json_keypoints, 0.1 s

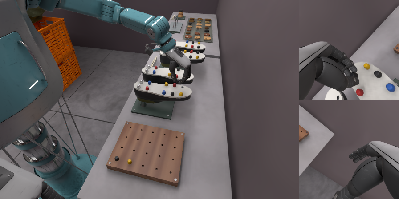R 407 -197 240, 0 0 -100, 100 0 0, 96, tips 15 -12 123, 21 106 124, 4 106 125. L 538 365 160, 0 0 -100, -100 4 0, 8, tips 15 -34 125, 24 -57 125, 7 -56 125. Base. Camera 627 -218 586, -26 68 -68, 94 34 -1
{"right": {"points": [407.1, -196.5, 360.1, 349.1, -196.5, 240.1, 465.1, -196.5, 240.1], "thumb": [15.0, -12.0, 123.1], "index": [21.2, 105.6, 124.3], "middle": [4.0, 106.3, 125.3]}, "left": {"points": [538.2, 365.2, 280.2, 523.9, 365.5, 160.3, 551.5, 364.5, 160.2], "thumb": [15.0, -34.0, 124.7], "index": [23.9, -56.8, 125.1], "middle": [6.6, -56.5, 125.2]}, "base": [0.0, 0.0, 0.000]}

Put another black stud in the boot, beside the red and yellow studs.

{"right": {"points": [407.1, -196.5, 360.1, 349.0, -196.5, 240.1, 465.0, -196.5, 240.1]}, "left": {"points": [552.6, 388.7, 267.2, 542.1, 388.2, 147.3, 562.1, 388.5, 147.2], "thumb": [15.7, -40.9, 122.9], "index": [23.1, -53.2, 123.8], "middle": [6.4, -52.8, 123.5]}}
